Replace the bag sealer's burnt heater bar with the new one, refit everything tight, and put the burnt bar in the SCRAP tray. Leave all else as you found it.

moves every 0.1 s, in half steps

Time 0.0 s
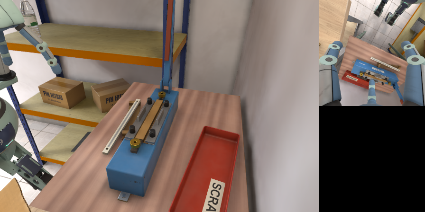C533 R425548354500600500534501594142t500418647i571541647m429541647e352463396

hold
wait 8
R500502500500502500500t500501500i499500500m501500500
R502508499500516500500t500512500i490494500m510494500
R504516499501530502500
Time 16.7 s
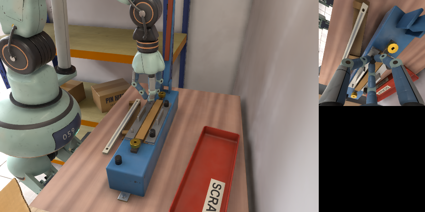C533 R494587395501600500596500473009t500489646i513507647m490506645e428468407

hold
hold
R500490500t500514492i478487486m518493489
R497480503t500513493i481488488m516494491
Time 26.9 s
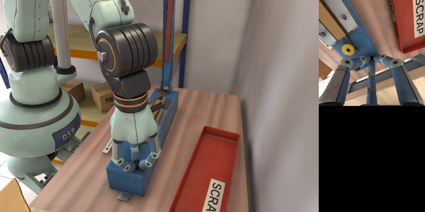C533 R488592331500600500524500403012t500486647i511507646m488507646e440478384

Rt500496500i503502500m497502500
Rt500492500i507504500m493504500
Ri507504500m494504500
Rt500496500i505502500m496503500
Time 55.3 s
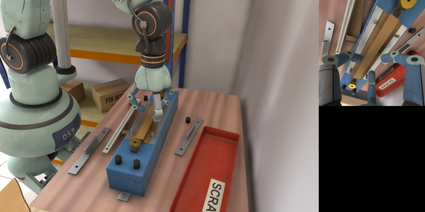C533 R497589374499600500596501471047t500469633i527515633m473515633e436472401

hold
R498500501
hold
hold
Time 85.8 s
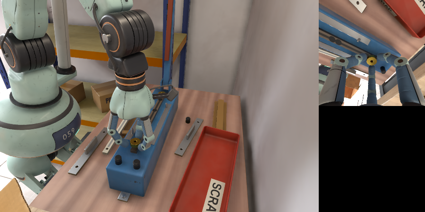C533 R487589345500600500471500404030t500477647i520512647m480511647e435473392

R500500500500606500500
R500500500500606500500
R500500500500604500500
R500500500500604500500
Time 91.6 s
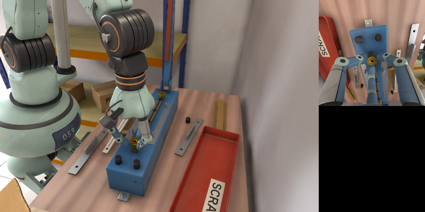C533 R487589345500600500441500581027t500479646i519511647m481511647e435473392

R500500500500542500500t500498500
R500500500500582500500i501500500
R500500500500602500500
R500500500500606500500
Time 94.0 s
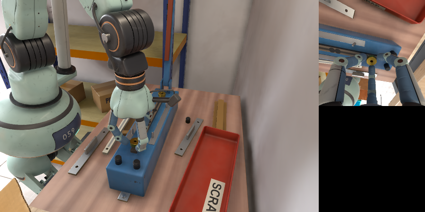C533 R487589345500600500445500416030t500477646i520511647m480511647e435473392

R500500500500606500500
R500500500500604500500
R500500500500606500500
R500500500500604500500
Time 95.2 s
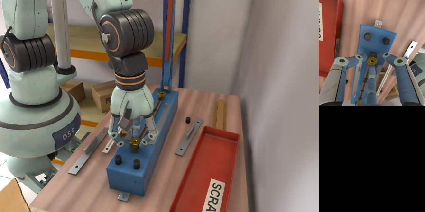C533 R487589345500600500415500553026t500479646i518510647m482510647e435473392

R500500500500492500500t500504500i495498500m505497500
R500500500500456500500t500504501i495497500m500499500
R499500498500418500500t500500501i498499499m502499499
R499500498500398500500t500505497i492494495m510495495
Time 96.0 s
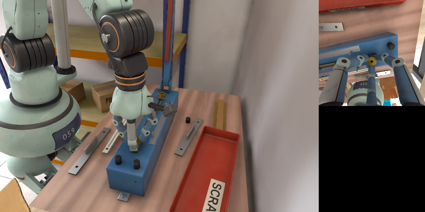C533 R487589345500600500420500440020t500482646i515508646m484508647e435473392

R500498500500394500500
R500498500500396500500
R500500500500396500500
R500500500500396500500
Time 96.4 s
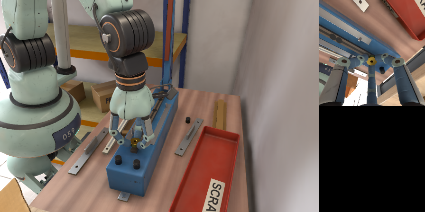C533 R487589345500600500486500401020t500482646i515508646m485509646e435473392

R500498500500394500500
R500498500500394500500
R500500500500394500500
R500500500500396500500
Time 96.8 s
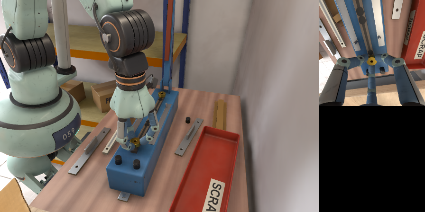C533 R487589345500600500553500415020t500482646i515508646m485509646e435473392

R500500500500396500500
R500500500500396500500
R500500500500396500500
R499500498500396500500
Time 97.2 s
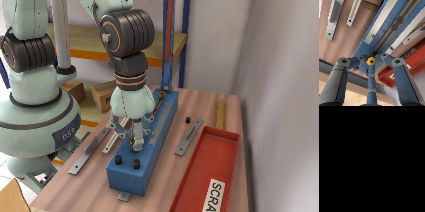C533 R487589345500600500597500477020t500482646i515508646m485509646e435473392

R499500498500394500500
R500500500500396500500
R500500500500396500500
R500500500500394500500
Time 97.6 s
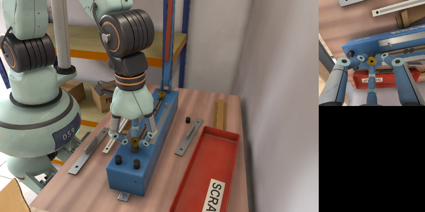C533 R487589345500600500579500561020t500482646i516508646m485509646e435473392

R499500498500396500500
R499500498500396500500
R500500500500394500500
R500500500500394500500
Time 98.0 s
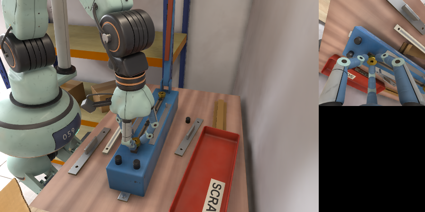C533 R487589345499600500512500599020t500482646i516508646m485509646e435473392

R500500500499396498500i481491489m518489489
R500500500499396498500
R499500498500402500500
R500500500500438500500
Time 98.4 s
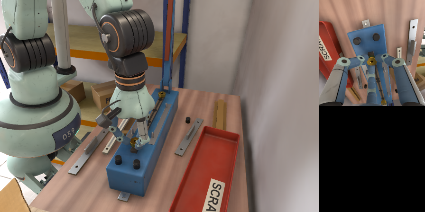C533 R487589345500600500448499586020t500482646i515509646m484508646e435473392

R500500500500478500500i483489490m520490489
hold
hold
Rt500507497i491495496m510495496
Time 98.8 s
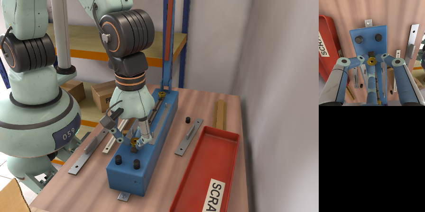C533 R487589345499600500440499580020t500482646i515509646m484509646e435473392

R500498500500508500500t500501500i499500500m500499500
R500498500500544500500t500498500i501501500m498501500
R500500500500584500500t500497500i502502500m497501500
R500500500500602500500
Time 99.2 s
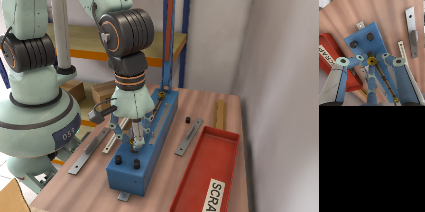C533 R487589345500600500469500595025t500480646i517510647m482510647e435473392

R500500500500606500500
R500500500500606500500i501501500m499501500
R500500500500606500500t500499500i502501500
R500500500501604502500
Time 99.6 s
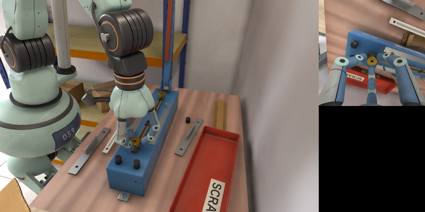C533 R487589345500600500554500584028t500478646i519512647m480511647e435473392

R500500500501606502500
R500500500500606500500
R500500500500606500500
R500500500500606500500
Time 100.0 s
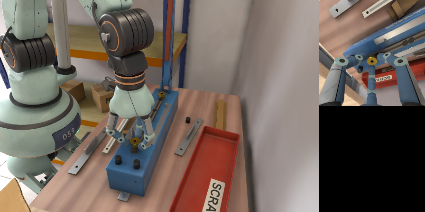C533 R487589345500600500598500520029t500478646i520512647m480511647e435473392

R500500500500606500500
R500500500500606500500
R500500500500604500500
R500500500502606499500
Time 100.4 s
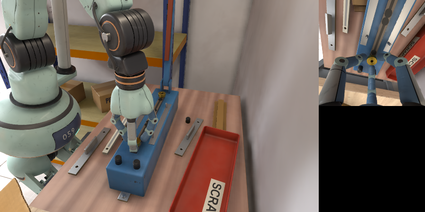C533 R487589345500600500583500444029t500478646i520512647m480511647e435473392

R500500500502606499500
R500500500500606500500
R500500500500606500500
R500500500500606500500
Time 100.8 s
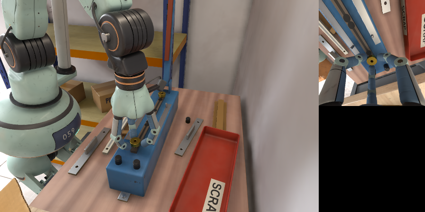C533 R487589345500600500527500404029t500478646i520512647m480511647e435473392

R500500500500606500500
R500500500500606500500
R500500500500604500500
R500500500500606500500
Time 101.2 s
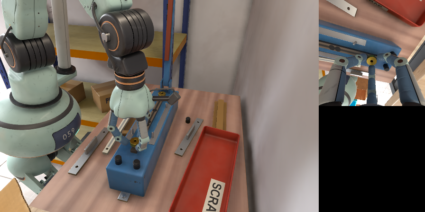C533 R487589345500600500442500418029t500478646i520512647m480511647e435473392

R500500500500600500500
R500500500500562500500
R500500500500522500500
hold
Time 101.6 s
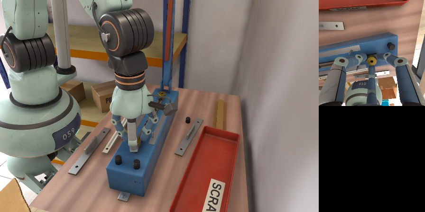C533 R487589345500600500416500446029t500478646i520512647m480511647e435473392

hold
Rt500504501i496497500m506497500
R500500500500492500500
R500500500500456500500t500505500i496497500m506497499
R500500500500416500500t500501499i495497500m501499499
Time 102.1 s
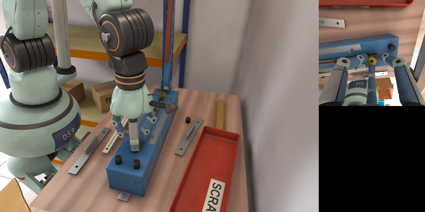C533 R487589345500600500424500435023t500480647i517510647m483509648e435473392

R500500500500398500500t500505498i495497498m507497497
R500500500500396500500t500511495i488493493m515493493
R500500500500396500500t500517492i482489488m521489488
R500500500500396500500i482488488m521489487
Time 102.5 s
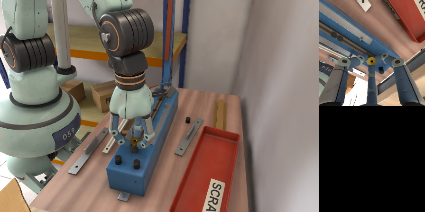C533 R487589345500600500491500400020t500482647i515509647m484508647e435473392

R500498500500396500500
R500498500500394500500m521489488
R500498500500394500500i482489489
R500498500500396500500
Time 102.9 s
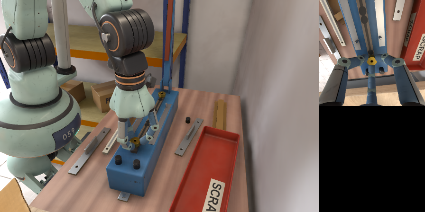C533 R487589345500600500565500424020t500482647i515509646m485508647e435473392

R500498500500396500500
R500498500500394500500
R500498500500394500500
R500498500500396500500
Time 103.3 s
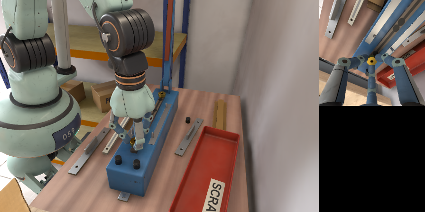C533 R487589345500600500600500492020t500482647i515509646m485508647e435473392

R500500500500394500500
R500500500500394500500
R500500500500396500500
R500500500500396500500i481490489m519488489
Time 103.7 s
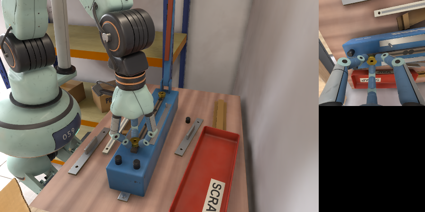C533 R487589345499600500576500565020t500482647i516508646m486509647e435473392

R500500500499396498500
R500500500499396498500
R498500501500396500500
R500500500500402500500
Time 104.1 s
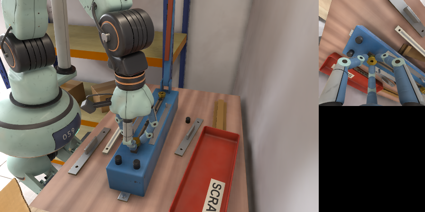C533 R487589345500600500517500598020t500482646i516509646m485509647e435473392

R500500500500440500500
R499498498500478500500
Rt500513494i483491491m516490491
R500500500t500511495i486493492m514491492
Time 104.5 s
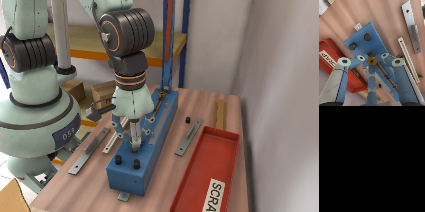C533 R487588345500600500480499598020t500482646i515509646m485509647e435473392

hold
R500498500
R500494500
hold
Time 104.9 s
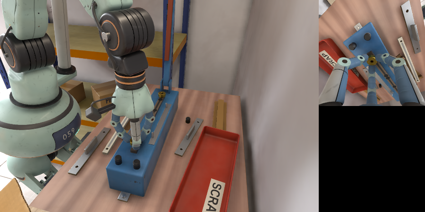C533 R487588345500600500481500598020t500482646i516509646m485509647e435473392

hold
hold
R498492501
R494484500
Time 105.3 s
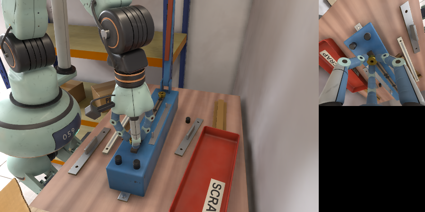C533 R487587345500600500481500598020t500482646i516509646m485509647e435473393

R478480503
R458480505
R433486507
R415500509
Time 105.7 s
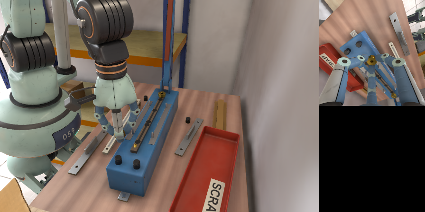C533 R475583347500600500481500598020t500482646i515509646m485509647e428469397

R415532509i485492492m515491492
R433562507
R461582504t500513494i483491491m517490490
R485590501t500515493i482490489m519489489
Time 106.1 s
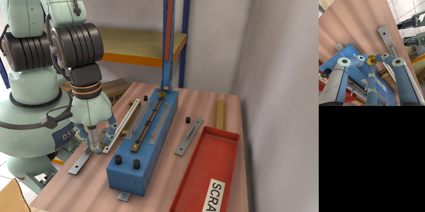C533 R463595348500600501481499598020t500482646i515509646m485509647e427469396

R496580499498500501500i481489489m520488488
R500560500
R500540500
R500526500
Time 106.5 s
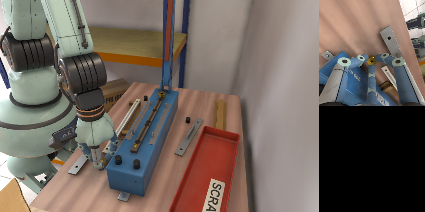C533 R463610348500600500481500598020t500482646i515509646m485509647e434474388

Rt500511495i486493493m514491492
hold
R500500500i485492492m515491492
Ri486492492m514491492
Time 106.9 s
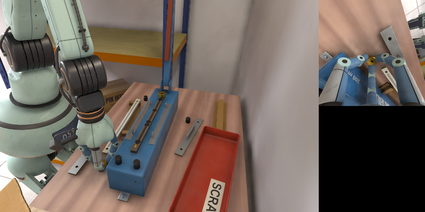C533 R463611348500600500481500598020t500482646i516509646m485509647e435474387

Rt500508497i489494495m511493495
Rt500503499i496498499m504498499
Rt500499500i501501500m499500500
Rt500497500i503502500m497501500
Rt500495499i504502499m496502499
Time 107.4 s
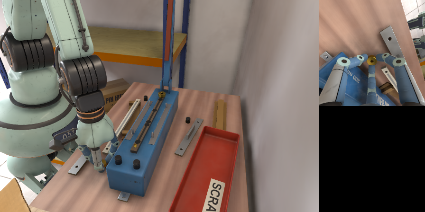C533 R463610348500600500481500598024t500480647i518510647m483510647e435474387

Rt500494500i505503500m494504499
Rt500496500i503502500m496503499
Rt500499500
hold
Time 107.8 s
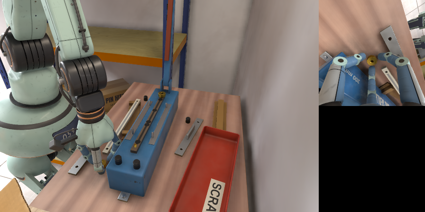C533 R463611348500600500481500598034t500475647i521513646m478513646e435475387

hold
R500476500
R500450500500502500500
R500428500500512500500
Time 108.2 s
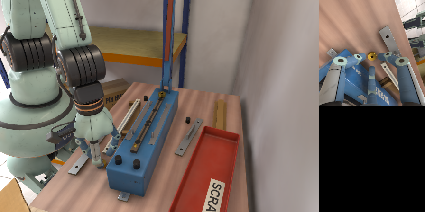C533 R463603348500600500482500598034t500475646i521513646m478513646e432472390

R501414502500522500500
R505406509500528500500
R513410519503528501500
R528432541503528501500
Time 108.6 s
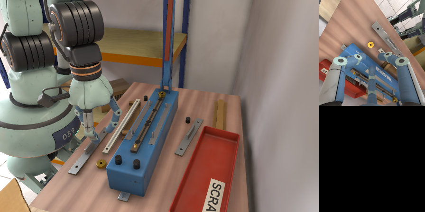C533 R465584351500600500503500600034t500475646i521513646m478513646e422466402

R545454561500528500500
R554476575500528500500
R556492581502528499500
R556502581502528499500
